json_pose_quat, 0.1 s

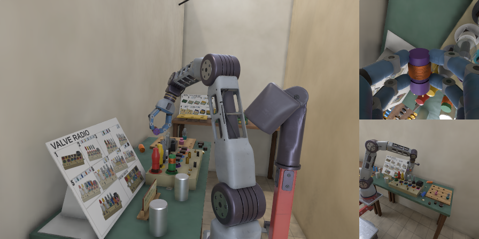R 683 -374 184, 33 30 -89, -82 -38 -43, 21, tips 18 -18 145, 18 19 146, -18 20 146, -18 -19 146. Base. Camera 403 678 426, 15 -97 -18, -99 -16 4
{"arm": {"position": [0.683, -0.374, 0.184], "rotation": [0.221, -0.830, 0.509, -0.063], "gripper": 0.021, "thumb": [0.018, -0.018, 0.145], "index": [0.018, 0.019, 0.146], "middle": [-0.018, 0.020, 0.146], "ring": [-0.018, -0.019, 0.146]}, "base": [0.000, 0.000, 0.000]}

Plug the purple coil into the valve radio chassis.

{"arm": {"position": [0.657, -0.360, 0.190], "rotation": [0.290, -0.870, 0.385, -0.103], "gripper": 0.006, "thumb": [0.018, 0.012, 0.129], "index": [0.018, -0.024, 0.120], "middle": [-0.018, -0.024, 0.119], "ring": [-0.018, 0.024, 0.120]}}
